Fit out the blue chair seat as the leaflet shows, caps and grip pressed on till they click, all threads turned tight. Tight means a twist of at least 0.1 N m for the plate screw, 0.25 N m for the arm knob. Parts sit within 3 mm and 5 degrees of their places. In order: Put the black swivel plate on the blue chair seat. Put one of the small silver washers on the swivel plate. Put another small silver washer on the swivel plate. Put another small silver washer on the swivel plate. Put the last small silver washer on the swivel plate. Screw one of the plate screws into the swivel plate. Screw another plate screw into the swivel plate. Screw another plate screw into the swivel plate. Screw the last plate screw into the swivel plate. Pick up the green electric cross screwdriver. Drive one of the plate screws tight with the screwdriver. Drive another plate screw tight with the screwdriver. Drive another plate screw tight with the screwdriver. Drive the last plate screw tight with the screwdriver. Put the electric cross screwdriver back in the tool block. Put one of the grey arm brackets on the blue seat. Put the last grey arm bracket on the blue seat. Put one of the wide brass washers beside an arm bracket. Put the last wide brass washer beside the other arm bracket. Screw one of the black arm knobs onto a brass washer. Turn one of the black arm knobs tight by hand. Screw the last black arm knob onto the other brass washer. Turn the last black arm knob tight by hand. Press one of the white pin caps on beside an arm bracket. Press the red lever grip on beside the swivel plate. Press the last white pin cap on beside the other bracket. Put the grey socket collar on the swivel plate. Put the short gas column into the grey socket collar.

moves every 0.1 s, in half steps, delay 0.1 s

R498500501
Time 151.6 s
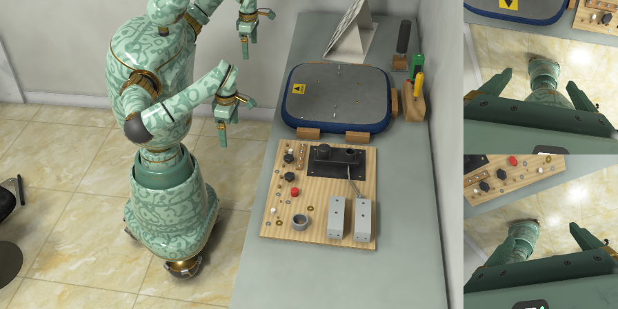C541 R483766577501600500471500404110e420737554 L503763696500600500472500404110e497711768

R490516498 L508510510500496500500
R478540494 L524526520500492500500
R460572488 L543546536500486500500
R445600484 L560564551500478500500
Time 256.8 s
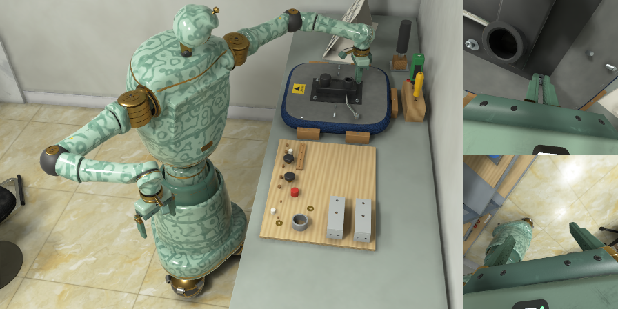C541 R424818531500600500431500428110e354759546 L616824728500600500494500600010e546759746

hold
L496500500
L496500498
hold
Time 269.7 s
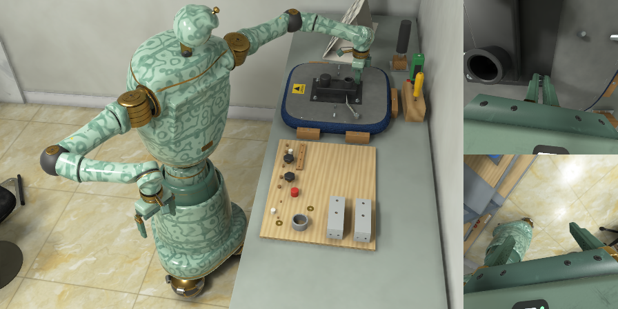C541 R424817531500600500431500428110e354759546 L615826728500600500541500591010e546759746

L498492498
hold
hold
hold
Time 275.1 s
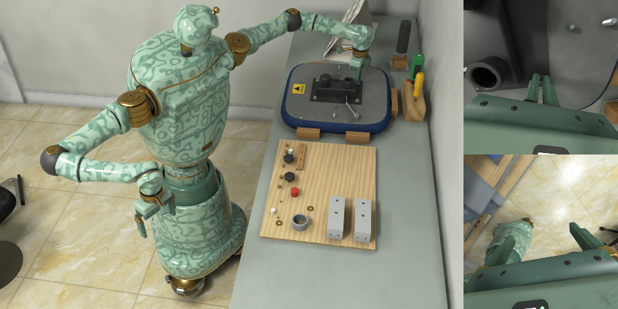C541 R424817531500600500431500428110e354759546 L615825728499600501552500585010e546759746

hold
L500500498498464500500
L500500498498430500500
L500500498500418500500
L500500500500424500500
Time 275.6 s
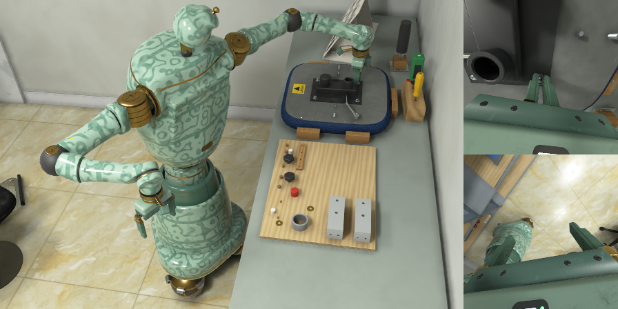C541 R424818531500600500431500428110e354759546 L615825727499600500522500597010e546759746

L498500500500452498500
hold
L500498502500498500500
hold
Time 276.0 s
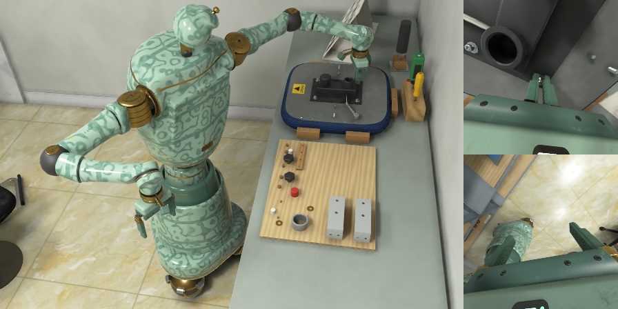C541 R424818531500600500431500428110e354759546 L615825727500600500494500600010e546759747

hold
L500506502500538500500
L502510502500576500500
L502508502500584500500
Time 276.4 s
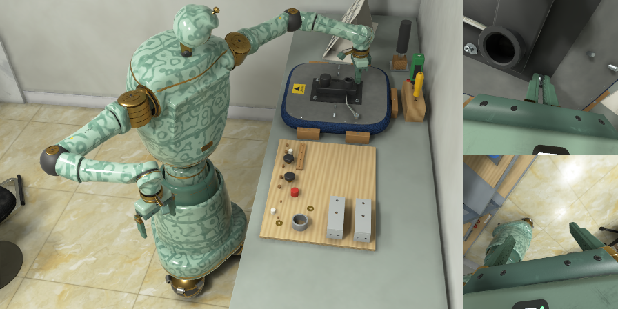C541 R424818531500600500431500428110e354759546 L615826727500600500504500600010e546759746

L500500500500570500500
L500494500500542498500
L500488498
hold
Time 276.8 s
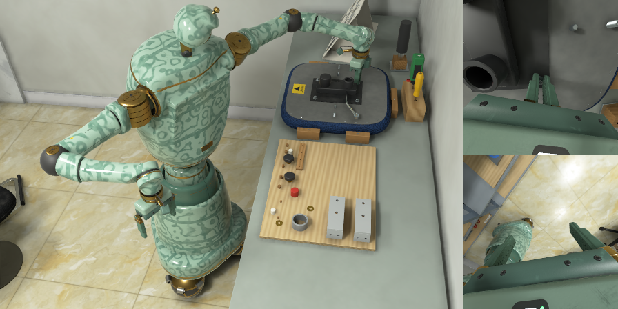C541 R425817531500600500431500428110e354759546 L615827728499600500552500586010e546759746

L500488498500500500500
hold
hold
L498498500500500500500
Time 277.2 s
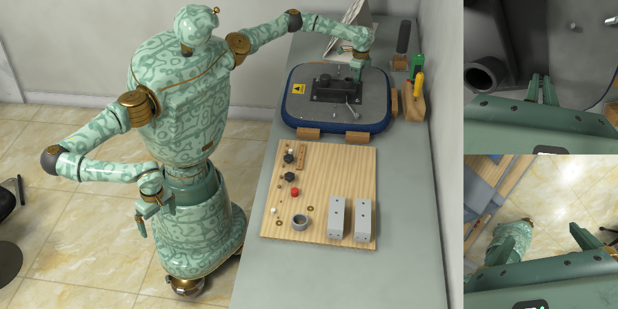C541 R425817531500600500431500428110e354759546 L615827728499600500552500585010e546759746

hold
hold
hold
hold
hold
